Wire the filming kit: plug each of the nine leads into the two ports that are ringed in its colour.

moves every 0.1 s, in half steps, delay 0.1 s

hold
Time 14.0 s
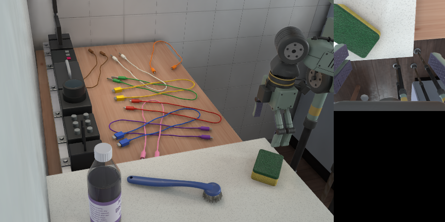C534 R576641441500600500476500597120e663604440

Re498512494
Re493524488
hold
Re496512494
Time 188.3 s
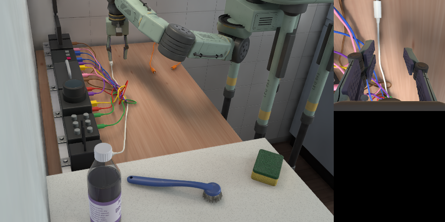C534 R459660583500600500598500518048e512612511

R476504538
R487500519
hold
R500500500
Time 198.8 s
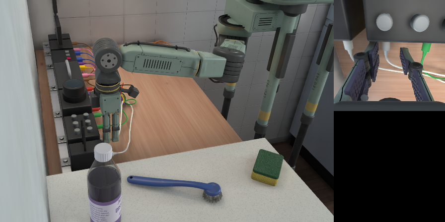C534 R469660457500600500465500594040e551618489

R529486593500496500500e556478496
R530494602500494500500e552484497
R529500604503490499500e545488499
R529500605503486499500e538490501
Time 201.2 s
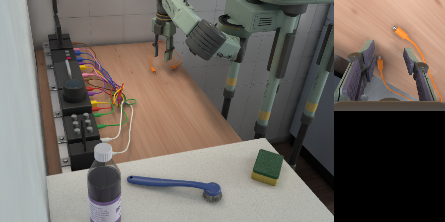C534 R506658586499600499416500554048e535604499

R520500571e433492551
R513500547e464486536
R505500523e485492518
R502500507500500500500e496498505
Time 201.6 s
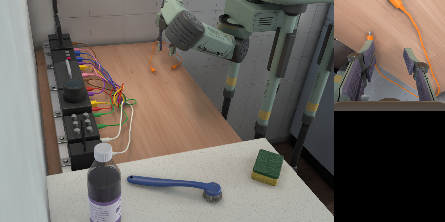C534 R509658599500600500415500552048e520602510

R500500500
hold
B499501500
B492505500
B482513500
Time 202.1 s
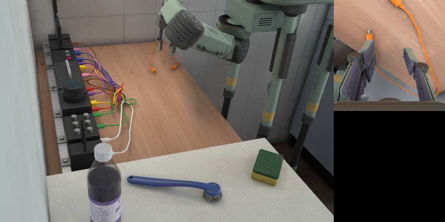C534 R510658600500600499415500552048e520602511

B475518500
B477517500
B488508500
hold
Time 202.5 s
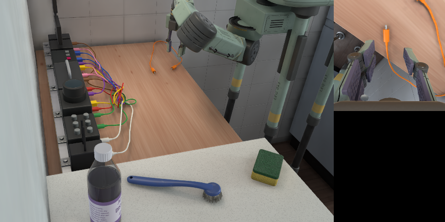C534 R519658597500600500415500552048e530602508

hold
hold
hold
hold
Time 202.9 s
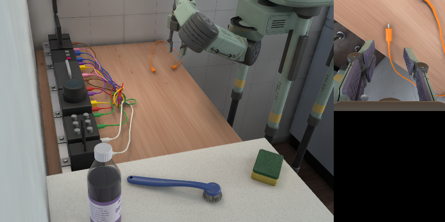C534 R520658597500600500415500552048e530602508

hold
R498510499
R498520499
R498516499
hold
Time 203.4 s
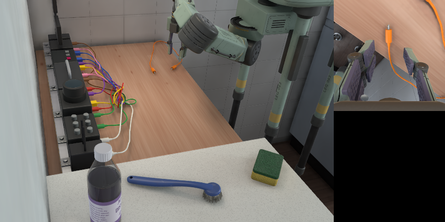C534 R520660597500600500415500552048e530602507

R501500498
hold
R500502500501500498484
R500514500501498498500
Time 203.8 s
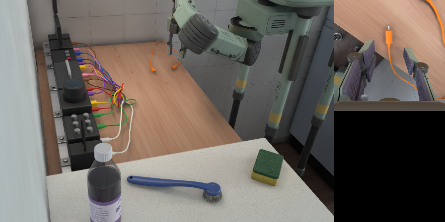C534 R520661597500600500415500552048e530603507

R499530497
R499546496500498500500
R499554496502498501500
R501544498
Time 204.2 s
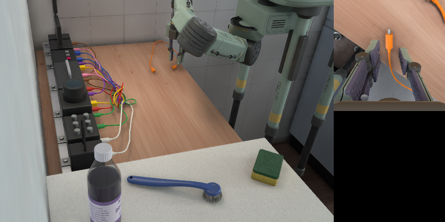C534 R520668596501600500414501551032e529605507

R500528500500498500500
R502514501
R500504500
hold
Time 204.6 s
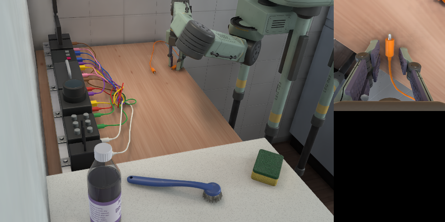C534 R520673596501600500413501550032e528607506

R500498500500500500469
hold
hold
hold
hold
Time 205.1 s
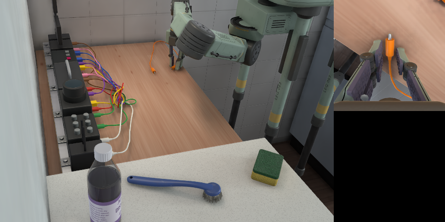C534 R520673596501600500413500550018e528607506

hold
hold
hold
hold
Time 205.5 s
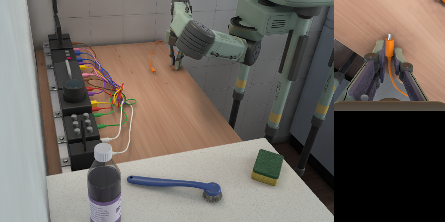C534 R520673596501600500413500550013e528607506

hold
hold
hold
R497500501
hold
